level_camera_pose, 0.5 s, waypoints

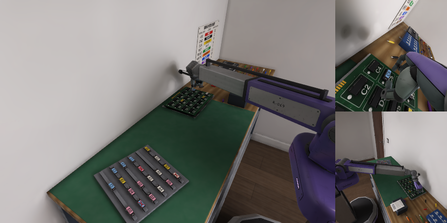R 194 618 1213, -3 100 4, 50 -2 87, 12, tips 18 25 104, 18 70 104, 7 33 70, -8 29 65, -17 31 57. Base. Camera 654, 1 55 83, 100 -2 0
R548655553497600504550498587012t500500500i500500500m500500500r500500500l500500500 B500500500

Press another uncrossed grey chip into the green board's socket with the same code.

R539653519497600501479499598018t499497501i499503501m500504516r499502512l500500511
